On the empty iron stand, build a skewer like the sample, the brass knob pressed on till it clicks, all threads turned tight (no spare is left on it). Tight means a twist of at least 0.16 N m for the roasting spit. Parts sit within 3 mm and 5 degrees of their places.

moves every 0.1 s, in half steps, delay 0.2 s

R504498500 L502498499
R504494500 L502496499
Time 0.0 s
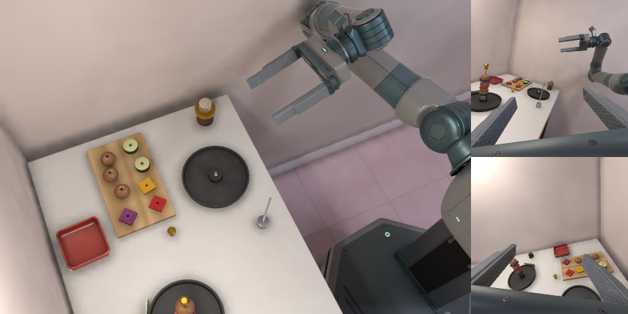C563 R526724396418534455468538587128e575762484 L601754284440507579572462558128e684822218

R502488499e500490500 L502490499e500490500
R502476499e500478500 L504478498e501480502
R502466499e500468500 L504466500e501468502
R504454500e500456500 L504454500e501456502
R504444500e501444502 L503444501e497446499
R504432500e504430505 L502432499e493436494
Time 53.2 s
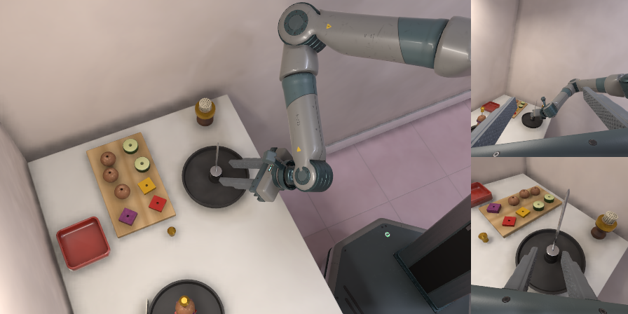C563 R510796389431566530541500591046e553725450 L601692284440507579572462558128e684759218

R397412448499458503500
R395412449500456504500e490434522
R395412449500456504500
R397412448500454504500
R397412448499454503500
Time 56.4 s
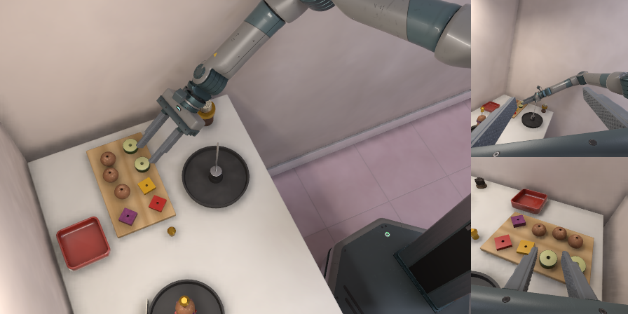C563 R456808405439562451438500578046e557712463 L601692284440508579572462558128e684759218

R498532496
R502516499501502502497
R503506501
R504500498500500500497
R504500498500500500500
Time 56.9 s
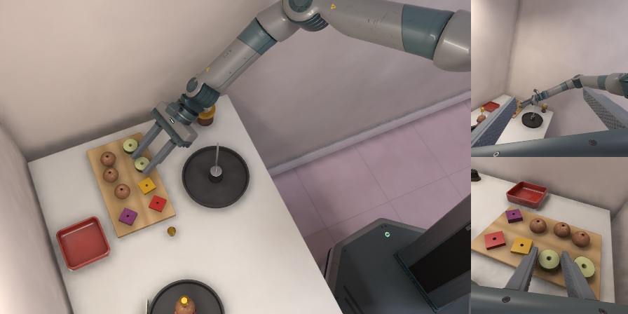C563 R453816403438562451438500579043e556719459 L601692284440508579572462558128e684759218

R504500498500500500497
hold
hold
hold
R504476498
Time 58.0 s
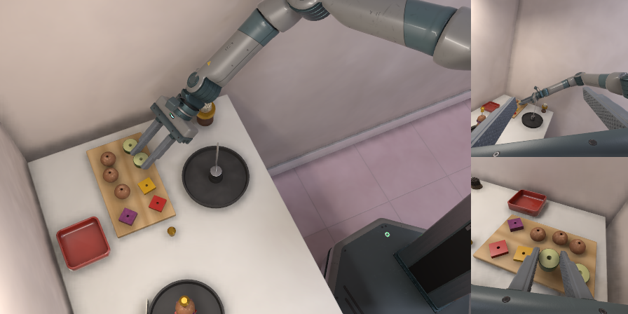C563 R454803402437562453440500580039e556707465 L601692284440507579572462558128e684759218

R546382450500534500500e520464531
R557392465500540500500
R565404483500544500500
R573420508500546500500
R577434521498548501500
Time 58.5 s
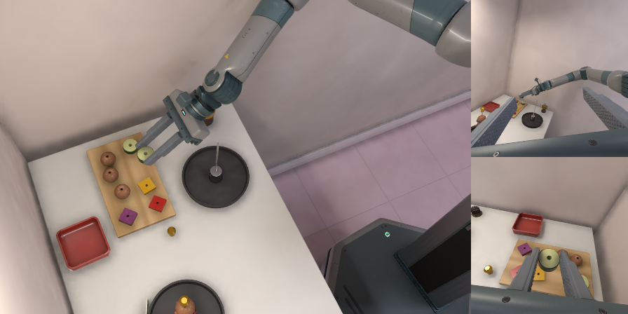C563 R461780393428562468459500591039e561698472 L601692284440507579572462558128e684759218

R579444531499548503500
R586452533501548502500
R600458529501544502500
R614468523500540500500
R619480510500530500500
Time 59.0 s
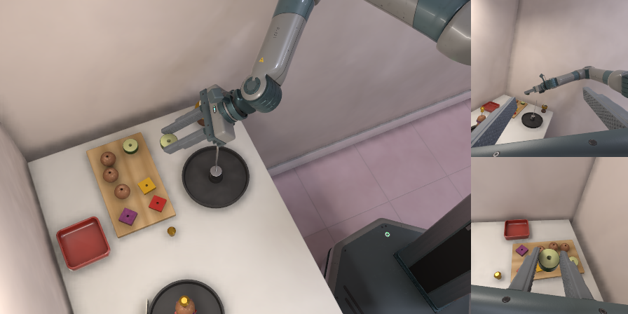C563 R477767397421561493491500600039e564696475 L601692284440507579572462558128e684759219

R617494498
R596502491502510499500
R575508492
R545506494
R524504496
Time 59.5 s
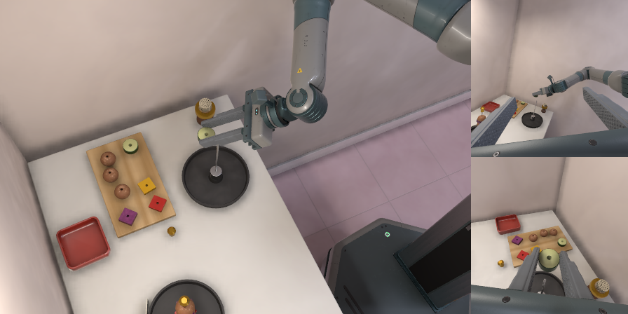C563 R499764398421561505507500600039e563698475 L601692284440507579572462558128e684759219

R510500498
hold
hold
R502508499
R502518499
R502528499
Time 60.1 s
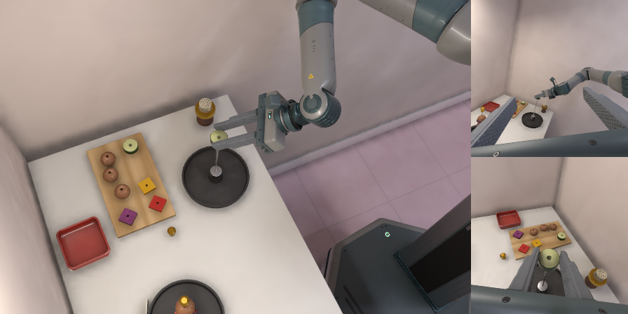C563 R503765398421561506508500600039e563699474 L601692284440507579572462558128e684759218

R502536499
R502552499e487514486
R504572500
R504592500
R504602498
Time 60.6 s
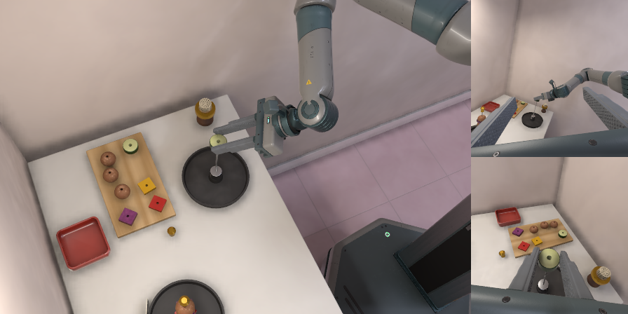C563 R503773398421561506508500600039e562702472 L601692284440507579572462558128e684759218

R504610500
R504610500
R504602500
R502590499
R502570499
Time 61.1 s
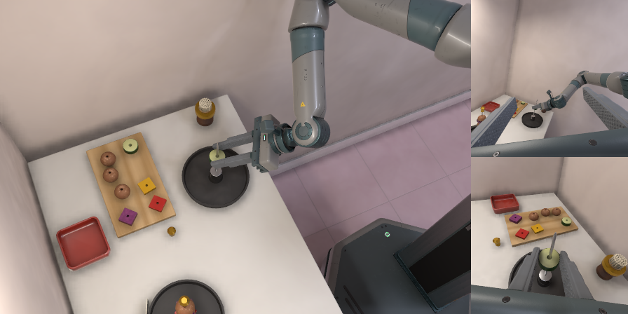C563 R503794398421561506508500600039e559712466 L601692284440508579572462558128e684759218

R504552500
R504530500
R504514500500498500511
hold
R502500499
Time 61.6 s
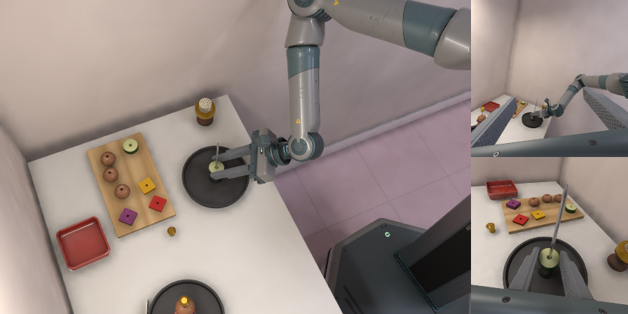C563 R503807398421561506508500600039e558717463 L601692284440508579572462558128e684759218

hold
hold
hold
R522482499
R541466495
R562446478500502500500e494492496
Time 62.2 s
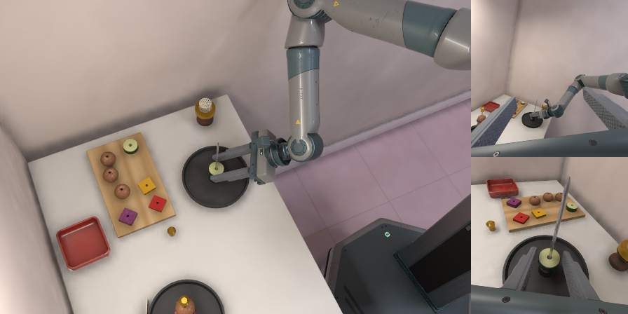C563 R503807397421561506507500600050e559717463 L601692284440507579572462558128e684759218

R564438455500504500500
R531452419500506500500
R487476394501510502500
R445496382501512502500
R418508390501514502500
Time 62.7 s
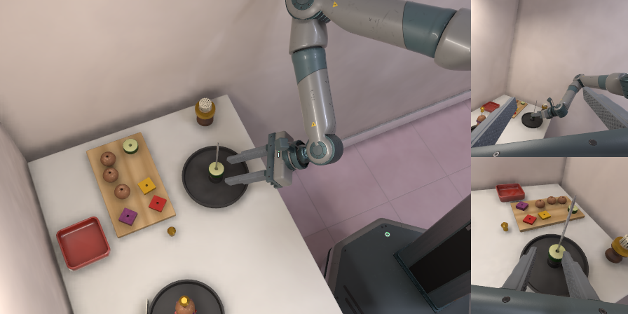C563 R511798387421561508510500600050e555719457 L601692284440507579572462558128e684759218

R394508419500514500500
R375510453500514500497e467506423
R363508491498514501500e475494448
R359508517499514503500e480488463
R356510534499514503500
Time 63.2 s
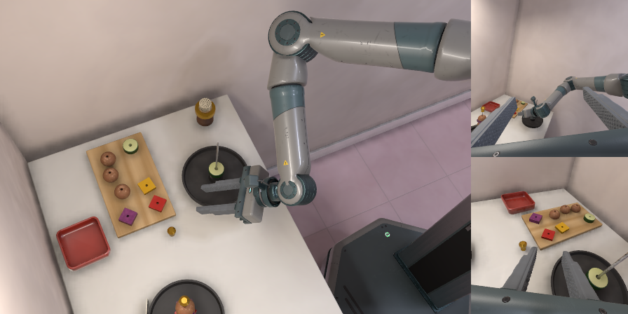C563 R490800372423561516520499598047e546723438 L601692284440507579572462558128e684759218

R358510539499514503500
R360510539498514501500
R368508537500514500500
R392506531500510500500
R418504527501508502500
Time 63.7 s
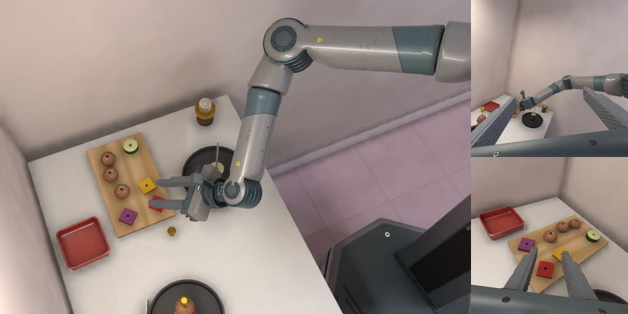C563 R461803378424561524530500595047e543722431 L601692284440508579572462558128e684759218

R452500516
hold
R495496504
hold
hold
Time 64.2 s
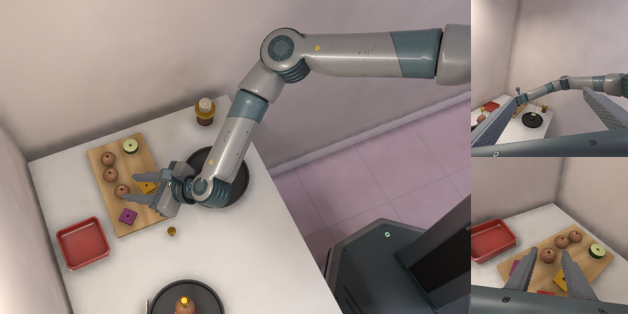C563 R450804382425560527534500594047e542723427 L601692284440507579572462558128e684759218

hold
hold
hold
R501498502
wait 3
R483512507
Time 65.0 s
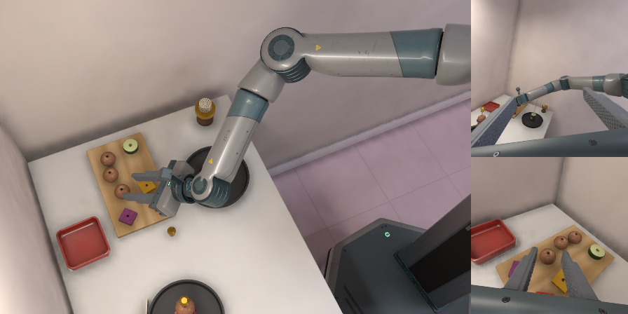C563 R450804382425560527534500594047e542723427 L601692284440507579572462558128e684759218

R464526513
R455542517
R459548516
R473550509
R487544506
R496530502
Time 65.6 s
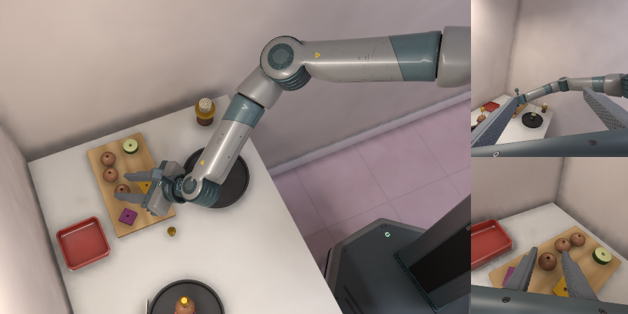C563 R443811384425560527534500594047e542727421 L601692284440507579572462558128e684759218

R501516502500500500497
R503506501
R503502501
R503500501500500500497
hold
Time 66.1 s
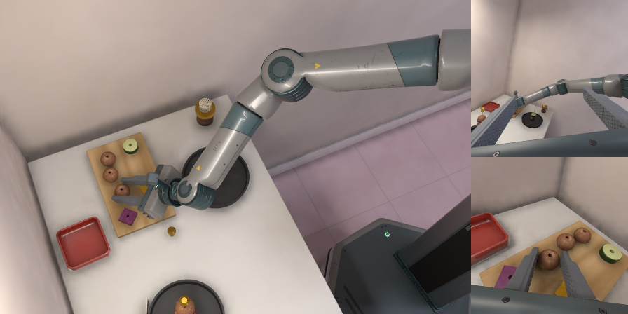C563 R441816385425560527534500594044e543730418 L601692284440507579572462558128e684759218

R503498501498500501497
hold
hold
R502498499500500500497
hold
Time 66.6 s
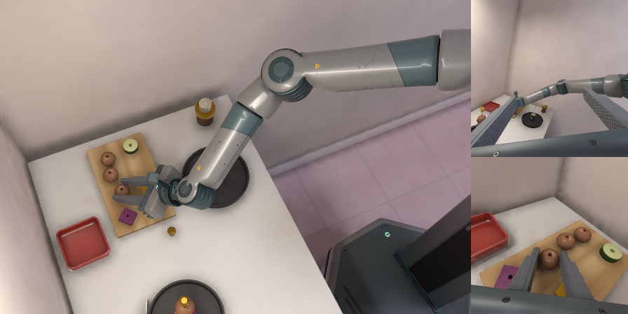C563 R441816385425560527534500594039e543730419 L601692284440507579572462558128e684759218

hold
R503474501
R504448500
R515412504500498500500e490448548
R531390506500494500500e489434566
R556382513500490500500
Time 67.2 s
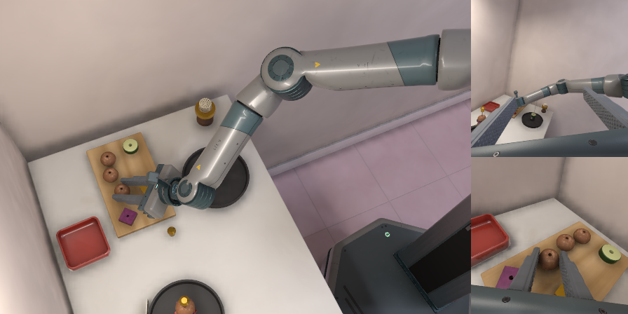C563 R442812385425560527534500594038e542727422 L601692284440507579572462558128e684759218

R577386517500486500500
R595394522500484500500
R603398523500482500500
R608402523500482500500
R609404521500482500500
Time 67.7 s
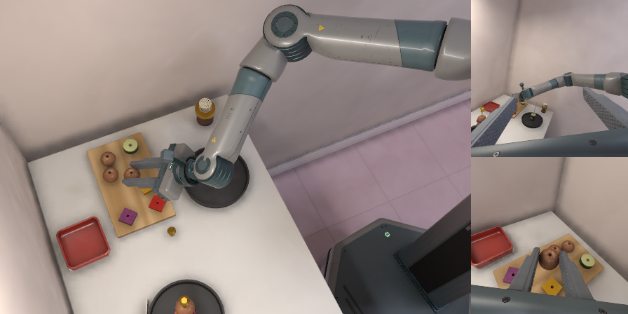C563 R454790387423560521526500597039e545713444 L601692284440507580572462558128e684759218

R609404521500482500500
R612408522500482500500
R618418526500484500500
R625436527500486500500
R626460529
